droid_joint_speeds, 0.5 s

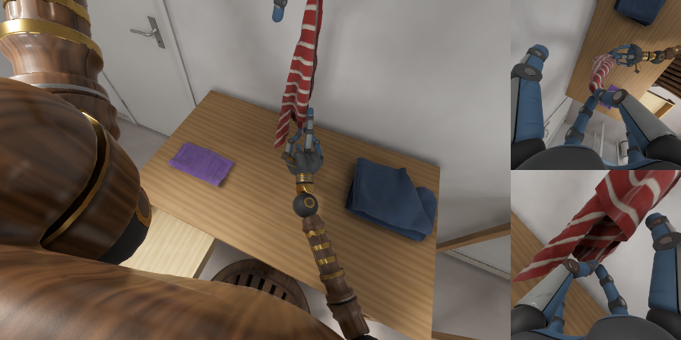R joints 103 9 -145 108 -80 -21 172, 662 104 968, 92 37 14, 38 -93 0, 0, tips 0 -5 177, 119 0 175, 1 9 179, -117 0 176. L joints 44 117 -71 96 111 -99 128, 671 166 1398, 17 0 -99, -34 -94 -6, 0, tips 0 8 180, 116 0 177, -2 -10 180, -115 0 177. Torso joints 367. Base. Head 26 59. Camera 97 31 1595, 46 22 -86, 43 -90 0

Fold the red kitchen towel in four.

[-0.05, 0.02, 0.07, 0.10, 0.49, 0.01, -0.50, 1.00, 0.000, 0.000, 0.000, 0.000, 0.000, 0.000, 0.000, 0.000, 0.000, 0.002, 0.000, 0.001, 0.01, -0.01, 0.01, 0.01, -0.01, 0.00, -0.03, 1.00, 0.000, 0.000, 0.000, 0.000, 0.000, 0.000, 0.000, 0.000, 0.000, 0.000, 0.000, 0.000, 0.000, 0.000, 0.000, 0.000, 0.00, 0.00]
